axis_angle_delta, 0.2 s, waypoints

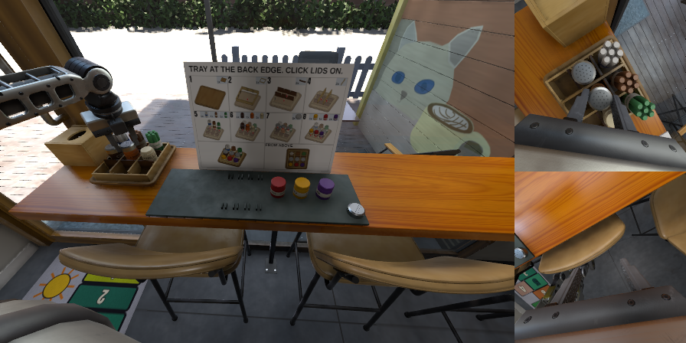R 422 -416 184, 0 0 -100, 0 -100 0, 70. L 454 543 85, 13 23 -97, 87 -50 0, 40. Base. Head 17 43. Camera 119 24 411, 70 22 -68, 29 -96 0

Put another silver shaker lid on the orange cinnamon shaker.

right position: 0.0 0.0 0.0
left position: 0.0 0.0 -0.9; rotation: -0.86 -0.16 -0.48 0.1; gripper: 0.0
base: 0.0 0.0 0.0
head: -0.1 0.0
